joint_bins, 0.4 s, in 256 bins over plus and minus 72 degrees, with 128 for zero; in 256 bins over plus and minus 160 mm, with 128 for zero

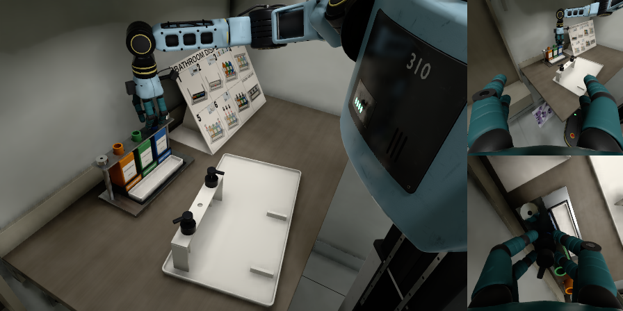R joints 39 60 -42 80 68 -88 -114, 486 -440 1021, 0 0 -100, -55 83 0, 19, tips 19 -18 131, 19 18 131, -19 18 131, -19 -18 131. L joints -28 33 51 130 -63 91 -150, 326 283 1238, 37 -85 -37, -93 -37 -8, 112, tips 19 66 131, 19 -66 131, -19 -66 131, -19 66 131. Torso joints 882. Base. Camera 337 321 1506, -9 -77 -63, -100 7 5

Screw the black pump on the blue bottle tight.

128 128 128 128 128 128 128 0 128 132 128 128 124 128 128 124 128 128 132 128 128 128 128 128 128 128 128 255 128 128 128 128 128 128 128 128 128 128 128 128 128 128 128 128
